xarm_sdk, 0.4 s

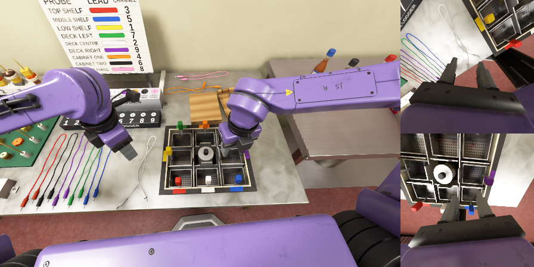R 335 -126 182, 1 1 -100, 20 -98 -1, 41. L 349 179 217, -1 0 -100, -78 -62 1, 46. Base. Head -6 57. Camera 119 -8 622, 54 -5 -84, -10 -100 0
right.set_servo_cartesian([334.8, -125.9, 181.8, -179.6, -0.5, 11.3])
right.set_gripper_position(366)
left.set_servo_cartesian([348.7, 178.7, 217.0, 179.6, 0.0, -51.5])
left.set_gripper_position(417)
base.move(0.0, 0.0, 0.0)
head.move(-5.7, 57.3)

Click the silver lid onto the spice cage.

right.set_servo_cartesian([312.8, -169.0, 202.0, -180.0, -0.1, 11.4])
left.set_servo_cartesian([348.8, 179.1, 217.1, 179.6, 0.0, -51.5])
base.move(-0.1, 0.0, 0.0)
head.move(-5.8, 57.2)
